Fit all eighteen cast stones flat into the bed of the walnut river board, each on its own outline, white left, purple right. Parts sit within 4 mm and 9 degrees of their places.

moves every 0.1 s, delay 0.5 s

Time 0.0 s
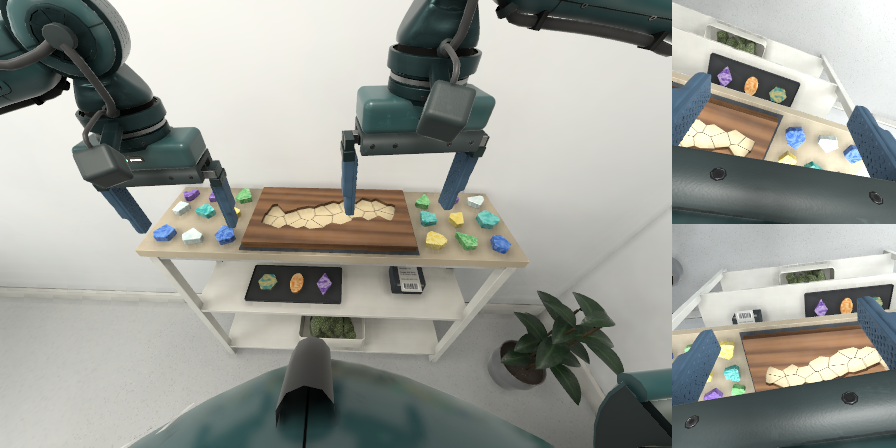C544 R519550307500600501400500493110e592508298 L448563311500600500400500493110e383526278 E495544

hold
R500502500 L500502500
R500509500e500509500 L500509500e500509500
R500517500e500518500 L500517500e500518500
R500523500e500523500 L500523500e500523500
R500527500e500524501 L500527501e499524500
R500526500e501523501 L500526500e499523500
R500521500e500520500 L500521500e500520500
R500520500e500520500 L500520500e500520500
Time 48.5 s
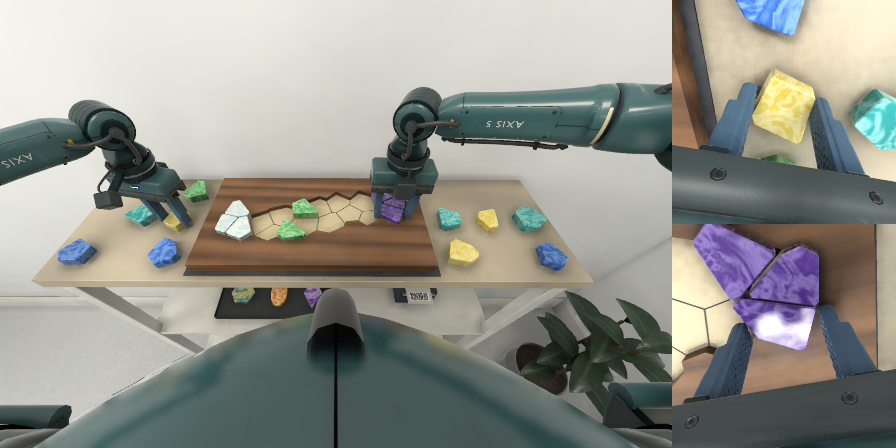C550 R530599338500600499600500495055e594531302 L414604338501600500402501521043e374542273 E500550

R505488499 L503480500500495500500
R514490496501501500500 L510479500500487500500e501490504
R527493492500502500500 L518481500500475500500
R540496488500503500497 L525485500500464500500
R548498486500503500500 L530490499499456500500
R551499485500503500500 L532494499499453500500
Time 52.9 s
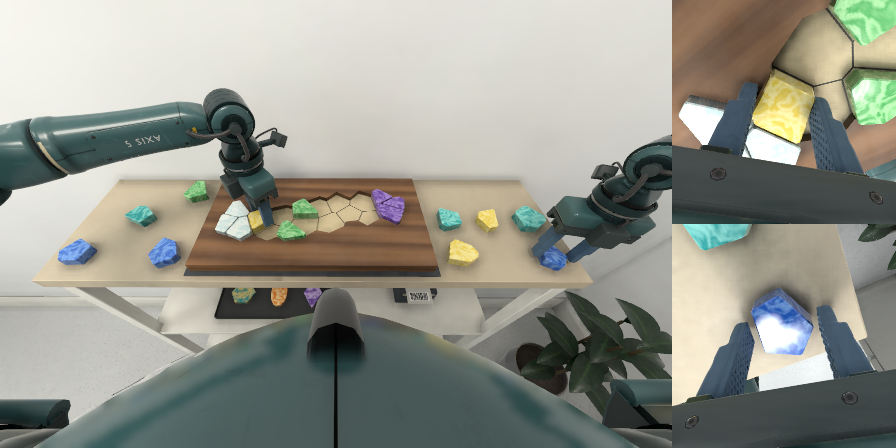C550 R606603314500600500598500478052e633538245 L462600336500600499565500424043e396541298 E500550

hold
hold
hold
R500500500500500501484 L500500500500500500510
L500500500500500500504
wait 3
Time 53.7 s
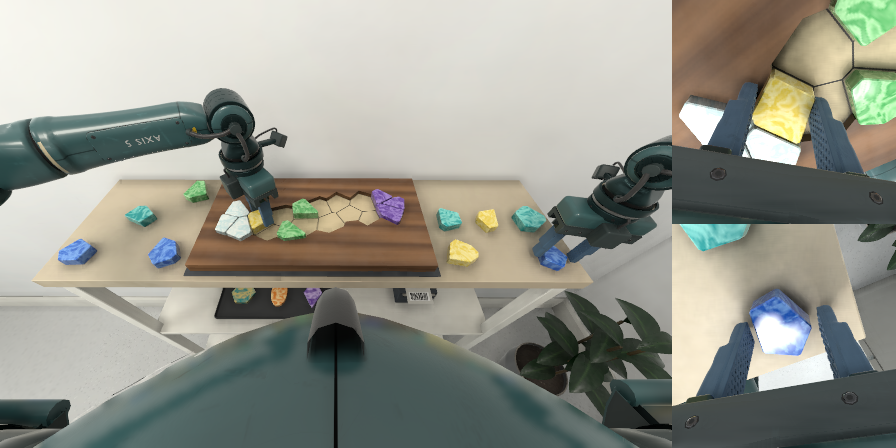C550 R607603314500600500598500478052e633538245 L462600336500600499565500424043e396541298 E500550

R500500500500500500492
R500497500 L500497500
R500491500 L500492500
R498484500500499500500 L499488499501499500500
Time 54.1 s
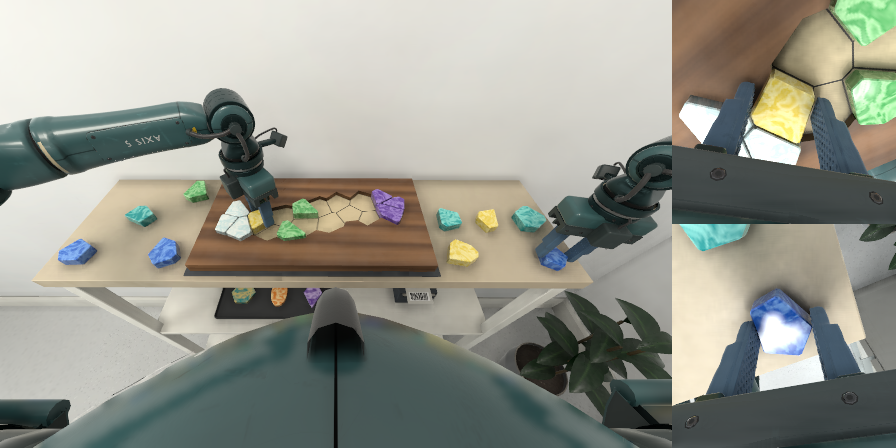C550 R607603314499600500598501478041e633538245 L462600336500600499565500424047e396541298 E500550

R494479501500496499500 L497487498500497500500
R483478505500487499500 L492489496500492500500
R468481509500476500500 L484493493500484500500
R454485513500465500500e492489533 L477496489500477500513
R446490515500458500500e488485541 L473499487500473500500e477496481
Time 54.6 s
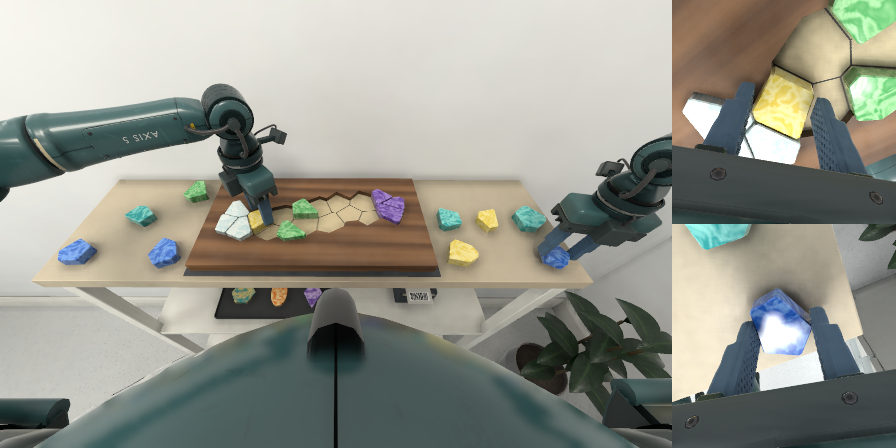C550 R606600314499600500598501478041e633538244 L461597336500600500565500424047e396540298 E500550

R441494517500454500500 L470500486500471500500
R440498516500454500500 L469500485500470500500
R439500516500453501500 L470500485499470500500
R438500517500452501500 L470500485499469500500
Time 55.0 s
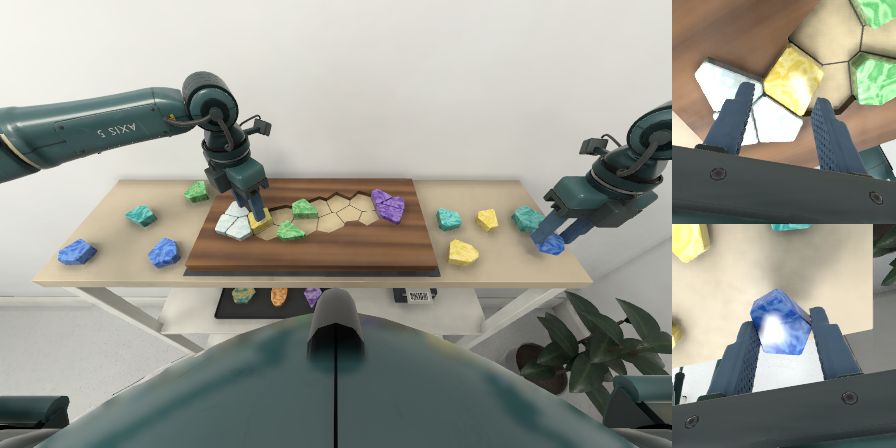C550 R594591317500600500599500512041e631535253 L455593333500600500580500440049e391539294 E500550

R438500517500452501500e464492547 L469500485500469500500
R439500516501453501500e459493544 L469501485500470500500
R440500516501454500500e457497540 L470501485500470500500
R440501517500454500500e453499537 L471501485499470500500
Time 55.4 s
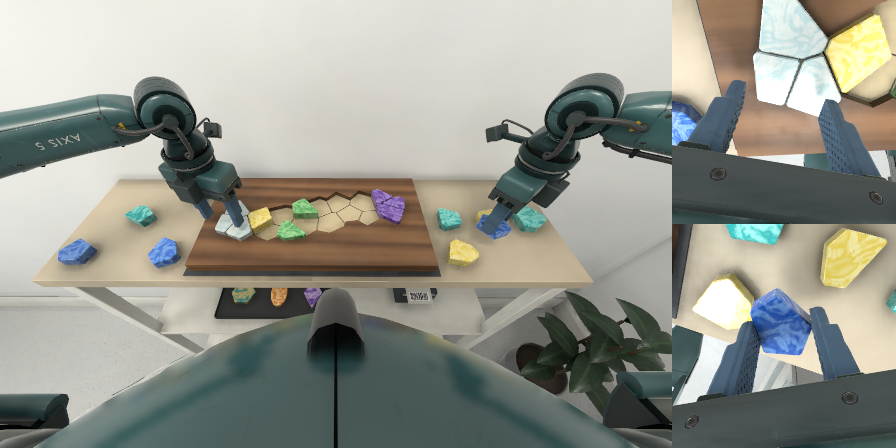C550 R568590325501600500569500573041e622530274 L442593327500600500598500480060e381538283 E500550

R443502516500456500500 L472502486499472500500
R450503514501461501500 L475503488500475500500
R462504510501470501500 L481504491500481500500
R478504506500483500500 L489504495500489500500
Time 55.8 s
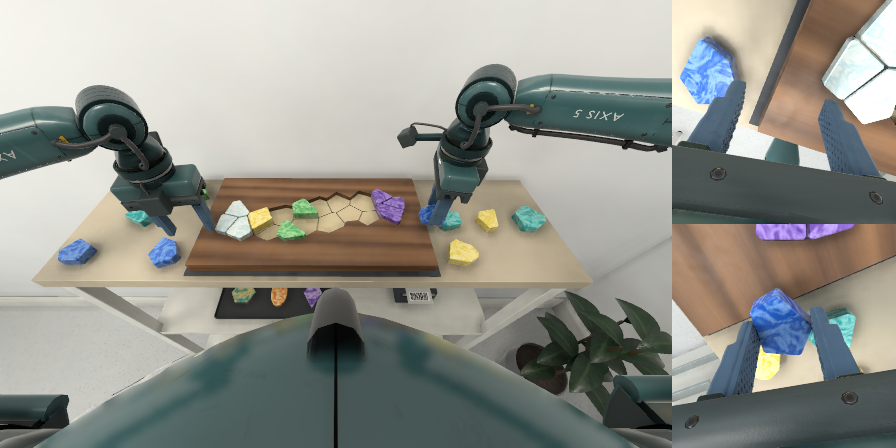C550 R542590332500600500505500600041e605527294 L429593321500600500597500526060e372538271 E500550

R491503503500492500500 L495503498500495500500
R498501502
hold
hold
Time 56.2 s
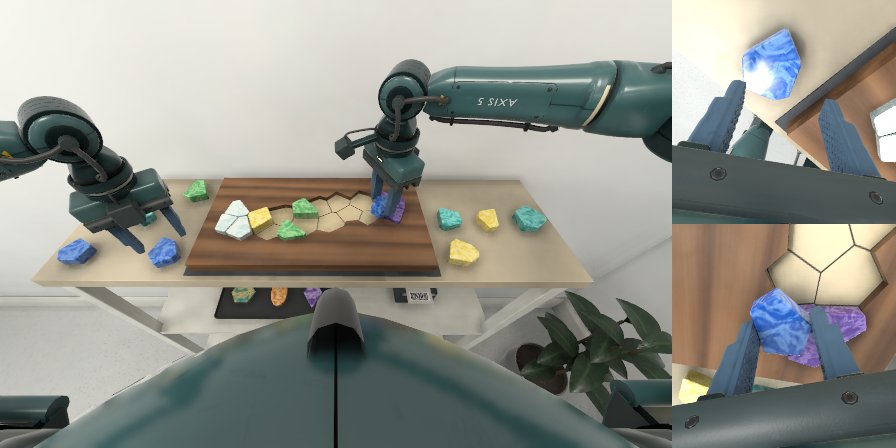C550 R521591338500600500450500586041e587528305 L418594316501600500581500559060e368539260 E500550

hold
R500503500 L500504500
R500507500500501500500 L500508500
R500510500 L499512501
R500512500 L499513501
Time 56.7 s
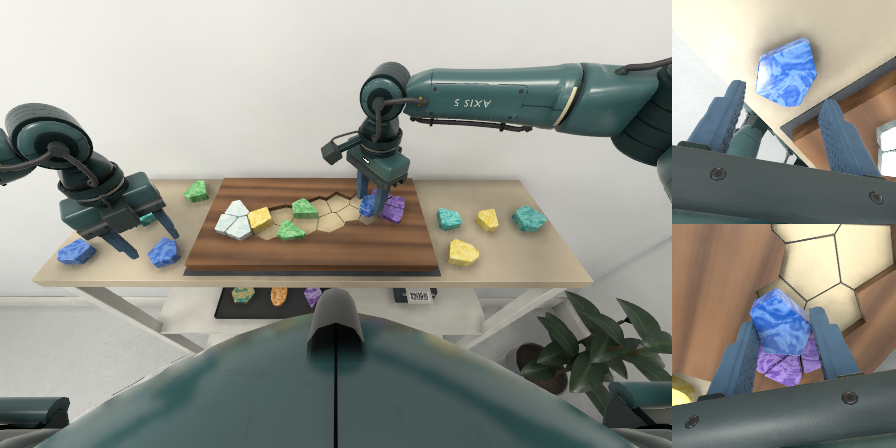C550 R518592339500600500444500583041e584529306 L417595316501600500578500563060e367539258 E500550

R500511500 L500512500
R500509499 L500511500
R500507499 L500507500
R501505499 L500504500
R501502500 L500502500
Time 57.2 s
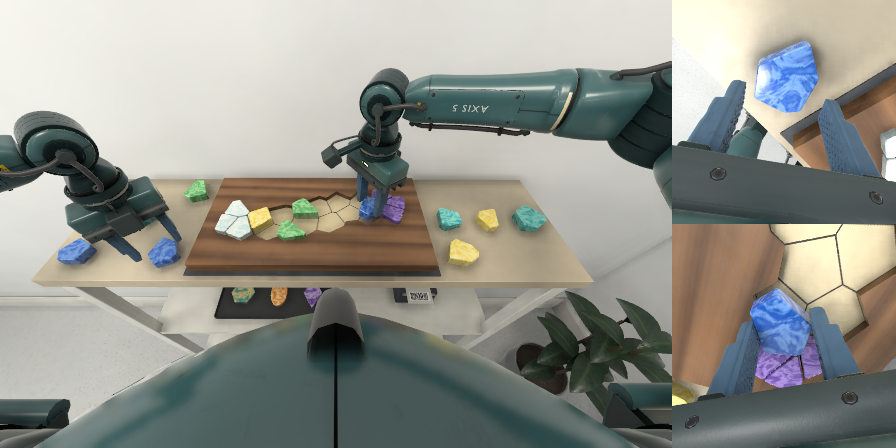C550 R518595339500600500444500583041e584531307 L417599316501600500578500563060e368540258 E500550

hold
hold
hold
R500500500500500500510 L500500500499500500483
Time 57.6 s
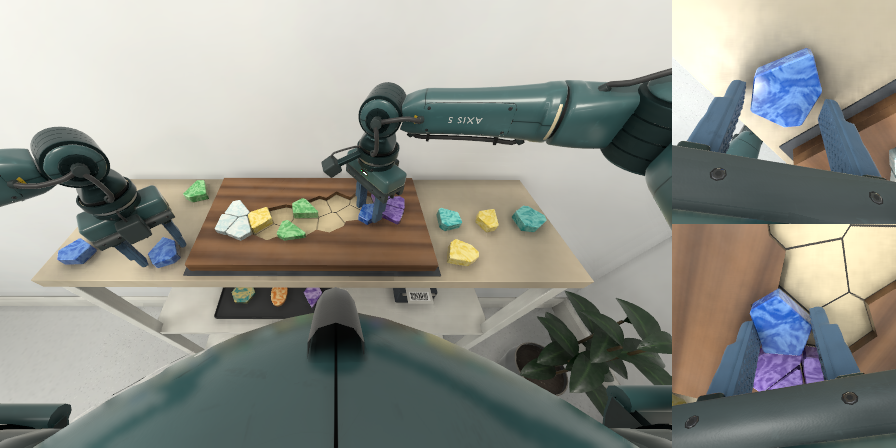C550 R518599339500600500444500583041e584533307 L417603316501600500578500563060e368541259 E500550

R500500500501500500504
hold
R500500500500500500500
hold
hold
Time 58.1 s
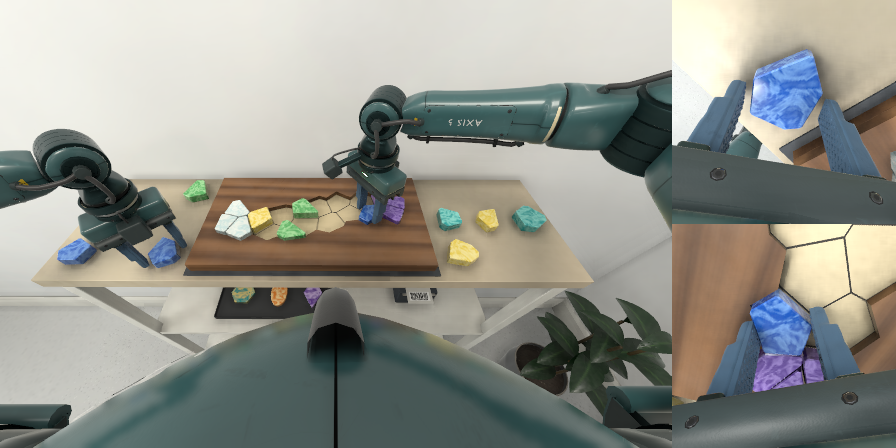C550 R518599339500600500444500583041e584533307 L417603316501600500578500563060e368541259 E500550

R500497500 L500497500500500500490
R500492500 L500491500
R501489500500502500500 L502484500500501500500
R503488499500505500500 L506480501500504500500
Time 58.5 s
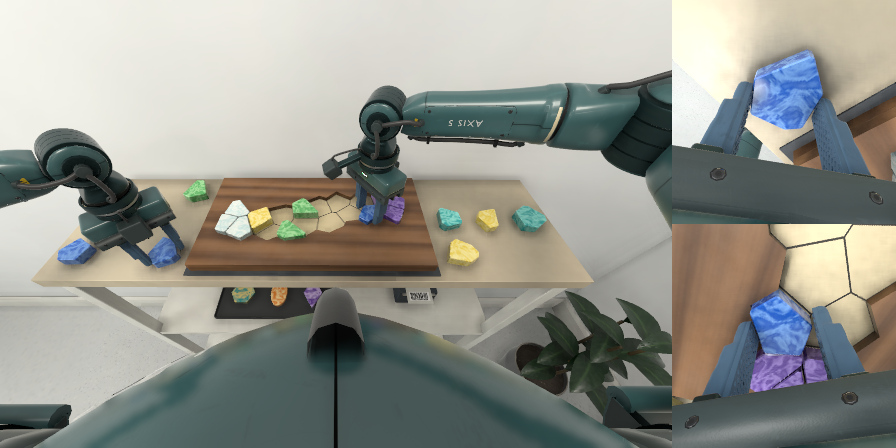C550 R518599339500600501445499583045e584533307 L417603316501600499578500563049e368541259 E500550

R509490500500514500500 L515479505500511500500
R518493500500527500500 L527481510500521500500e509493526
R526496500500539501512 L538485515501530500500e515493537
R531498499500547501500 L547490518500536500500e522495543
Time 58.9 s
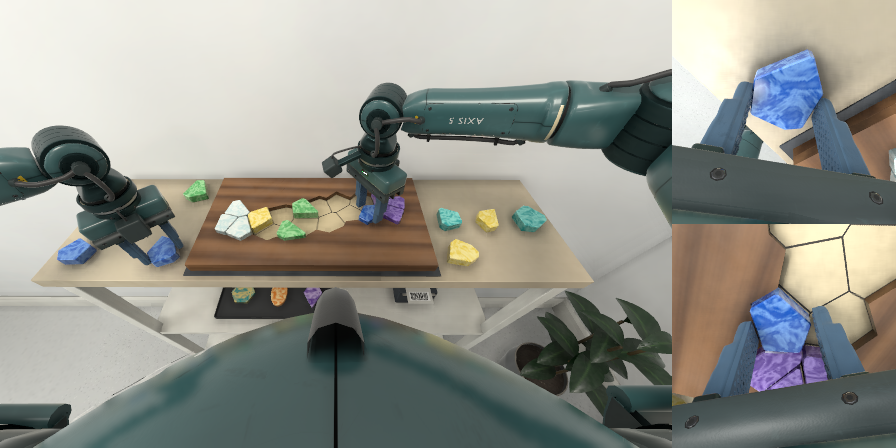C550 R518597339500600501445499583045e585531306 L417601316501600499578500562049e368540259 E500550

R533501499499551500500 L551495519500539500500e528497547
R534500499499553500500e525496484 L552498519500541500500
R534499499500553500500e523493484 L551499519501541499500
R534499499500553500500 L552499519501541499500
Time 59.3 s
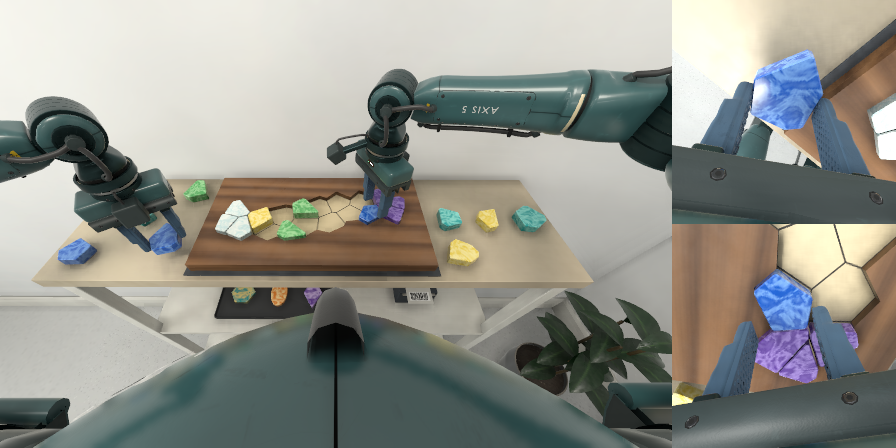C550 R524594339500600501471499596045e591530304 L425593319500600499590500543049e372538269 E500550

R534501499500553500500 L551500519500540499500
R535501499500552500500 L551500519500540500500
R535500499499553500500 L552500519501541500500
R534500499499553500500 L552500519501541499500
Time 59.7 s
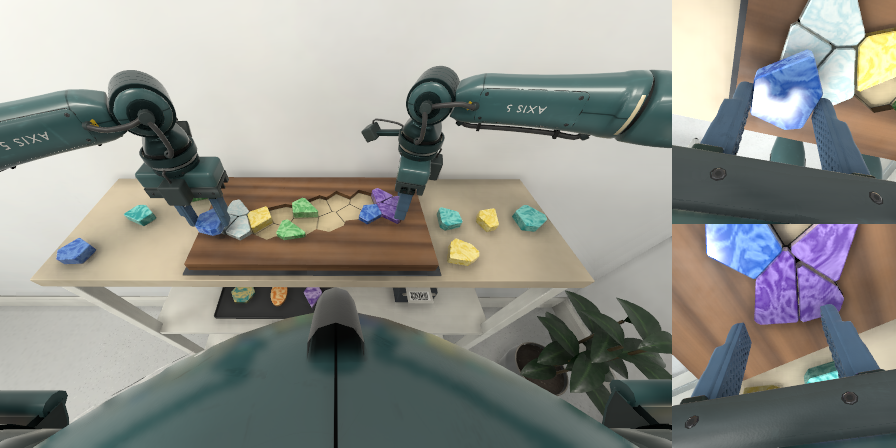C550 R538593338500600501546500589057e601528297 L447590326500600499599500485049e385536289 E500550

R534500499500553500500e516497482 L551500519501541499500
R534500499500553500500 L551500519501541500500
R534500499500554500500 L552500520501541500500
R535501499499553500500 L552500520500541500500
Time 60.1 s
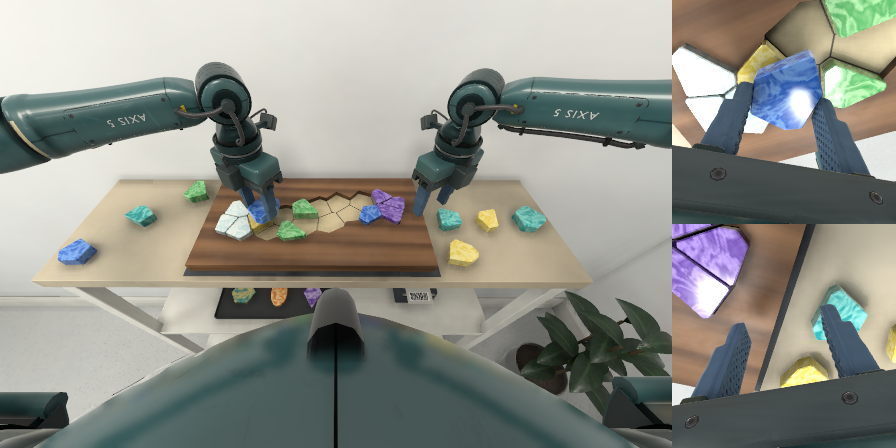C550 R553593338500600501595500530057e611529289 L470591334500600499572499431049e404537303 E500550

R533501500499550500500 L548501519500539500500
R528503500500544499500 L542502516501534500500
R521504499500533499500 L531504512501525499500
R512504499500519500500 L518504508501515499500
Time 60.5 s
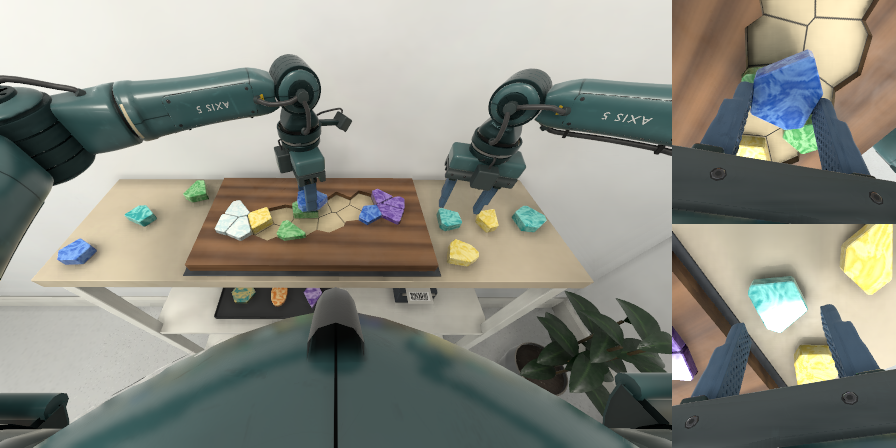C550 R567593337499600501589501454057e618528281 L492591342500600499520499402049e426537311 E500550

R505502500500509500500 L507503505501507500500
hold
hold
R500500500
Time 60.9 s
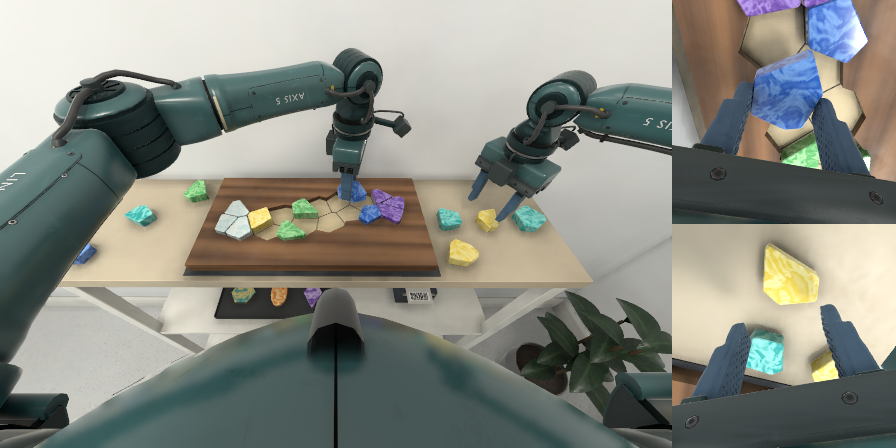C550 R580594337500600500538501407057e622530275 L512591348500600499466499406049e447537313 E500550

hold
hold
R500504500 L500503499
R499509500 L501507499500500499500
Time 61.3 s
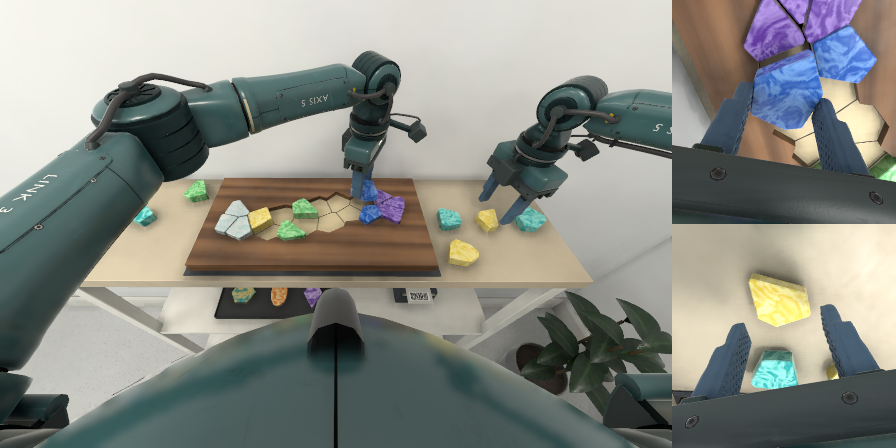C550 R583595336500600500526500403057e623530274 L515593350500600500457500410049e450538313 E500550

R499512500 L501511500
R500513500e498499503 L500512500
R500512500e498499503 L500511500
R500510500e499502502 L500509500
R500508500 L500506501
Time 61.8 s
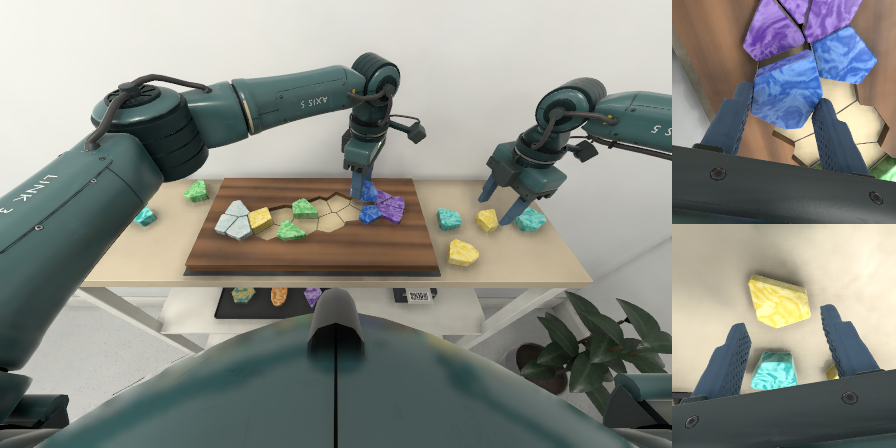C550 R583597336500600500526501403057e622531274 L515594350500600500457500410049e449539313 E500550

R500504500 L500504501
R500502500 L500502500
hold
hold
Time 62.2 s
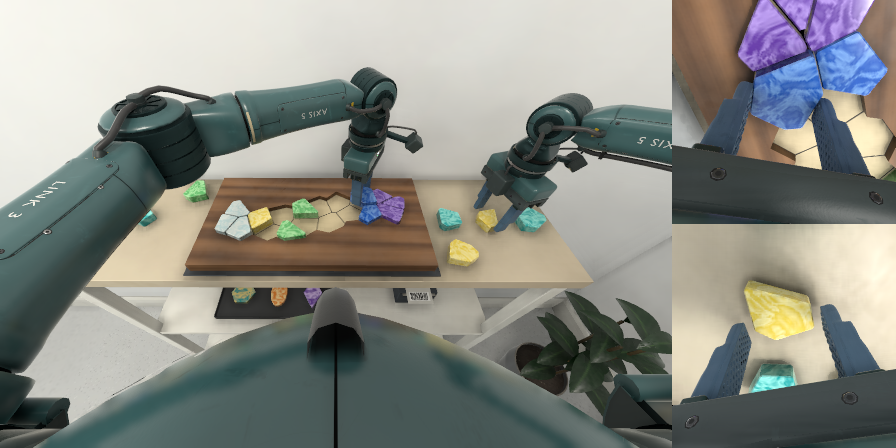C550 R582602336500600500526500403057e622532275 L515599350501600500457500409049e449541313 E500550

hold
R500500500499500500484 L500500500500500500510
L500500500500500500504
hold
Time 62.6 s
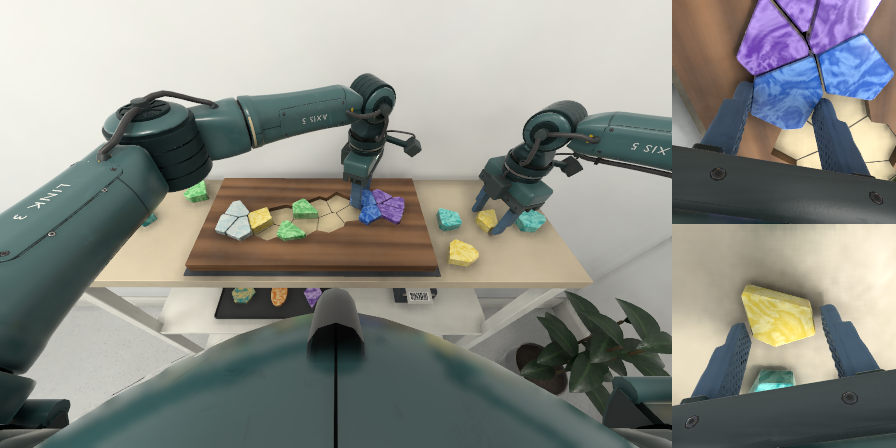C550 R583603337500600500526500403057e622532275 L515600350501600500457500410049e449542313 E500550

hold
R500496500 L500497500
R500490500 L500492500
R498484500501499500490 L498488500
R495480500501497500500 L494488499500501500500
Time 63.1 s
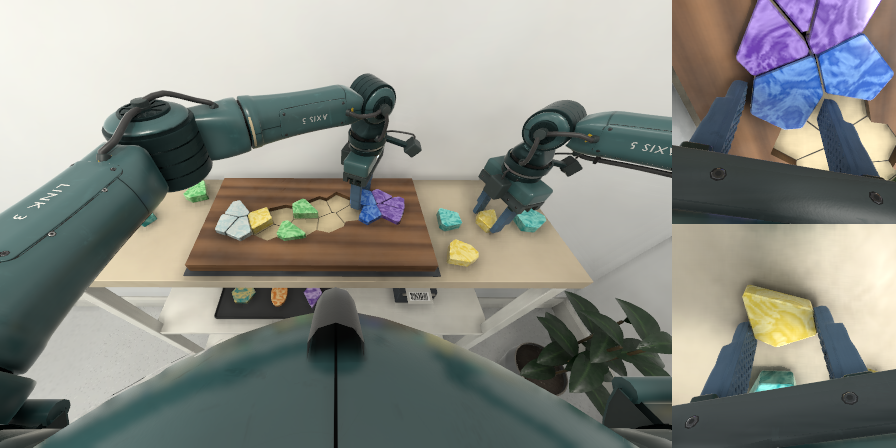C550 R583603337500600500526500403047e622532276 L515600350501600500457500410053e449542312 E500550

R487479499500491500500 L483490496
R474481498499484500500 L468493493499502500500
R462484497500477500500 L453496490499503500507
R455489497500472500500 L444499487500504500500
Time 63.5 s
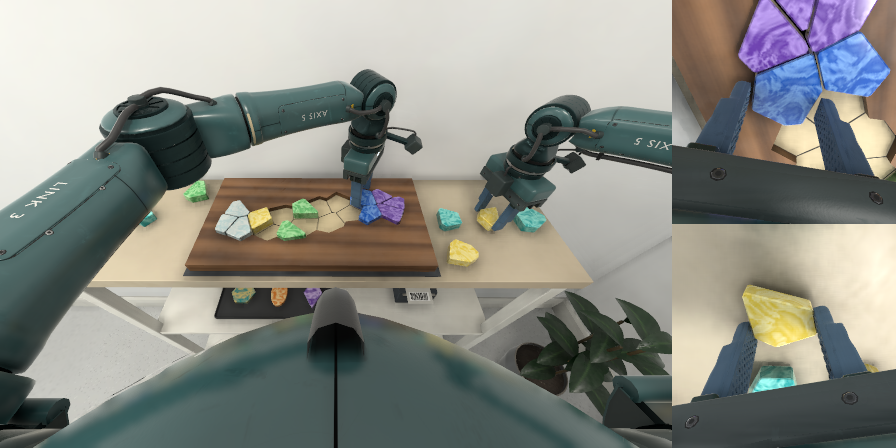C550 R582600336500600500527500404047e622531275 L515597350501600500457500410053e449540313 E500550

R451494496500469500500 L439500486500504500500
R450498496500470500500e477493525 L438500486499504500500
R450500495500470500500e475494525 L437500486499504500500
R451500496500469500500e471496526 L437500485499504501500
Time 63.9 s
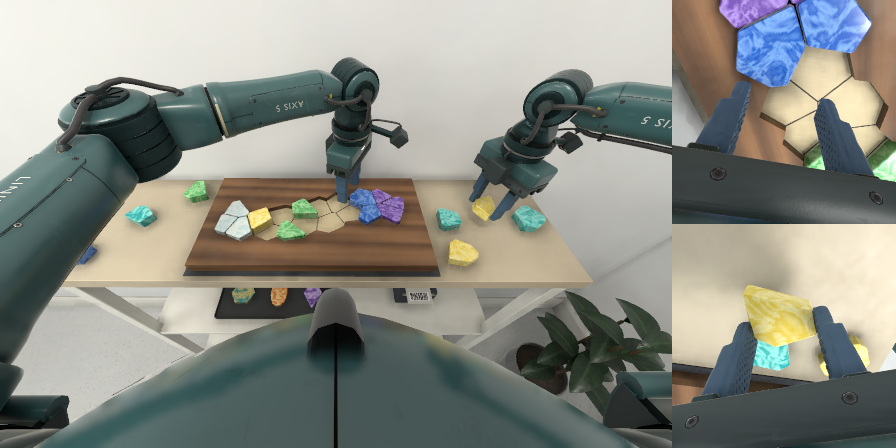C550 R572592336500600500547500412047e619528279 L503594348501600500455500411053e435539313 E500550

R450501496500468501500e470499525 L436501485499504501500
R451500496500469501500e469499523 L437501486500504500500
R451500496500469501500e466498522 L437501486500504500500
R450500496500469500500 L437500486499504501500
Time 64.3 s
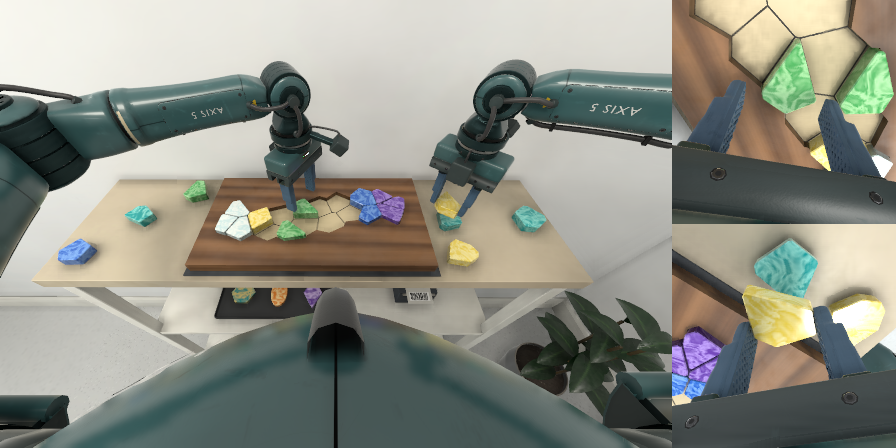C550 R551590334500600500581500441047e609525289 L476594342501600500449501414060e409538306 E500550

R450500496500469500500 L437500486499504501500
R451500496500470500500 L438500486500504500500
R451500496500470501500 L438500485500504500500
R450500496500469501500 L437500485500504500500
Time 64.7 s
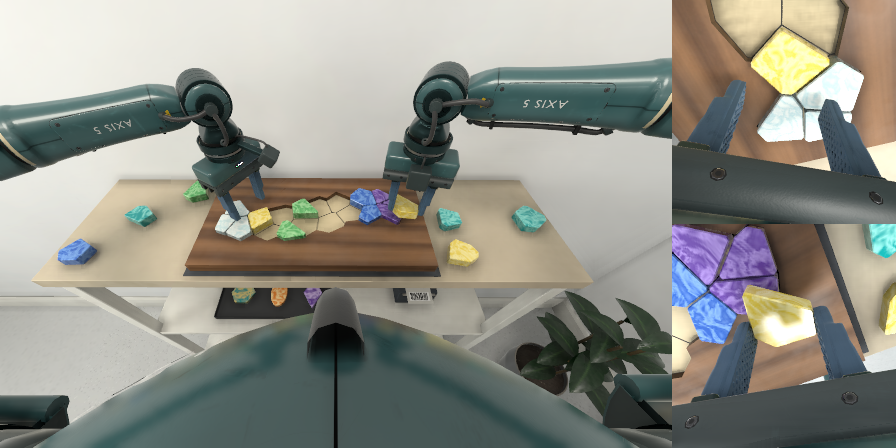C550 R530590333500600500599500485047e596525300 L449594336501600501444501417060e387539291 E500550

R450500496501469501500 L437500486499504500500
R451499496501469501500 L438500486499504501500
R452500496500469500500 L439501486500504501500
R451501496500469500500 L438501486500504501500
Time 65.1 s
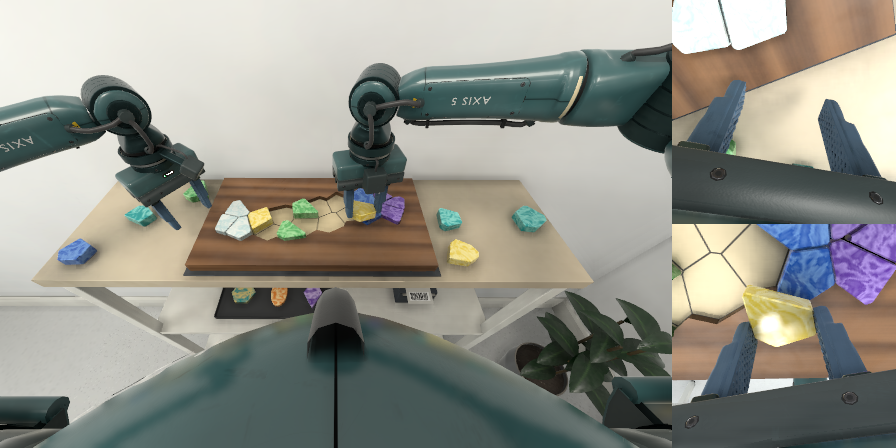C550 R508590332501600499595500531047e578526308 L422594331501600501439501421060e373539272 E500550

R453502496501471501500 L442502487500504500500
R460503497501475501500 L449503488500504500500
R470504498500481500500 L462504491
R483503499500489500500 L478504495500501501500
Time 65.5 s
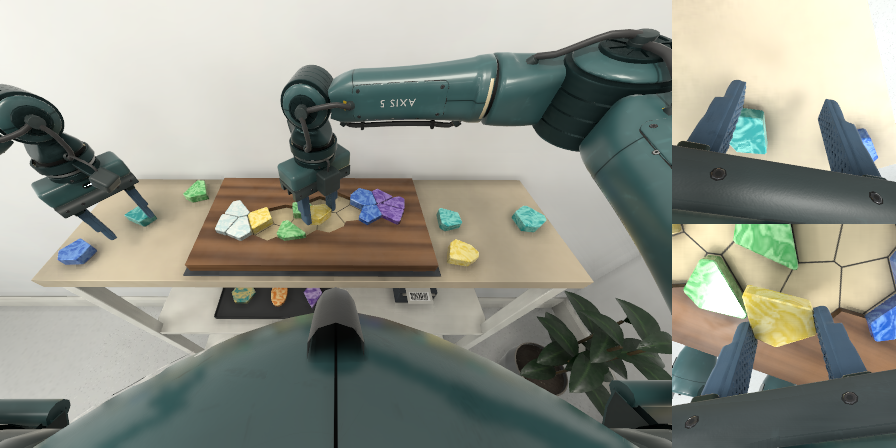C550 R487590330501600500571500571047e558528311 L395594325501600500434501424060e366539254 E500550

R492502500500495501500 L490503498500501501500
R498501500
hold
L500500500
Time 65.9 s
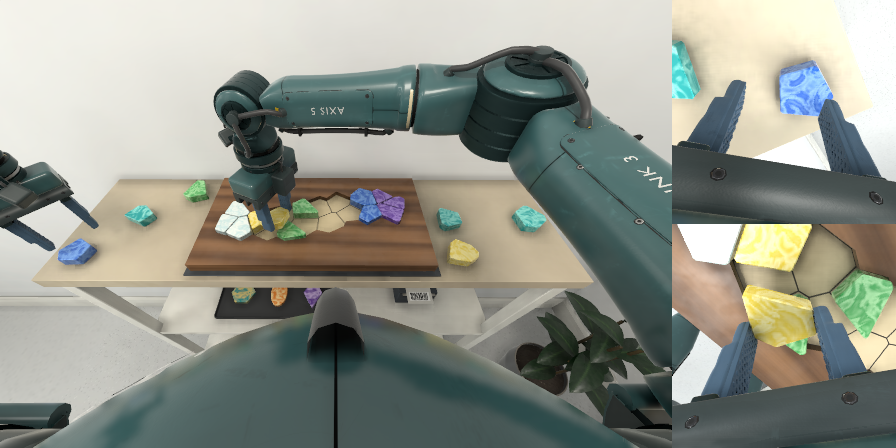C550 R470591329501600500540500592047e541531310 L373595320501600501431501428060e365539245 E500550

R500500500
R500502500 L500502500
R500506501501500499500 L500506500
R501509501 L500510500
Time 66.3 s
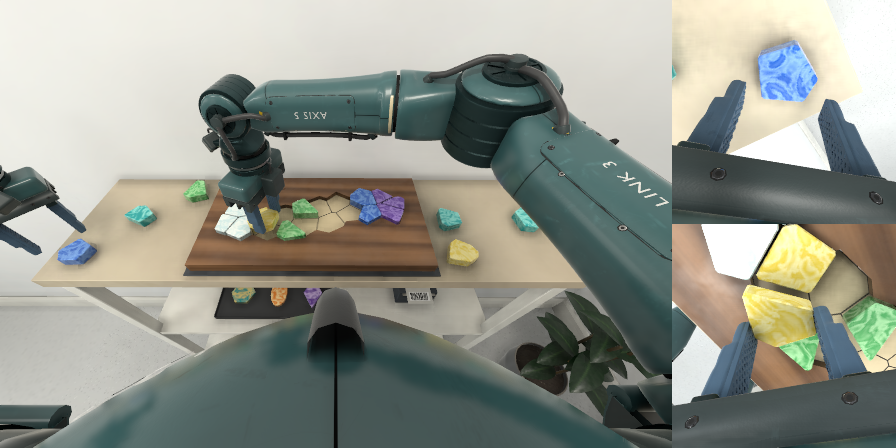C550 R467592329500600500536500593047e539531310 L370596320501600501430501429060e364539244 E500550

R501511501 L499513500
R501512500 L499513499
R500511500 L500511500
R499508499 L500508500
R500505499 L500506500
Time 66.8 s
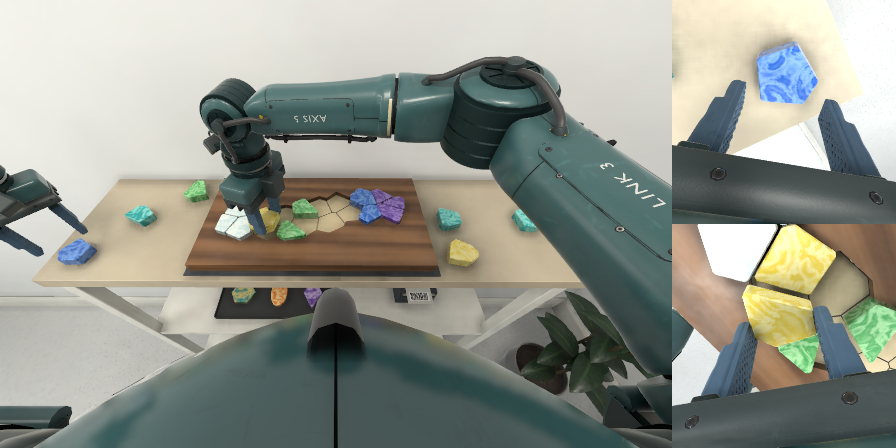C550 R467594329501600501536499593047e539532310 L370598320501600501430501429060e364539244 E500550

R500503500
L500501500
R500501500
hold
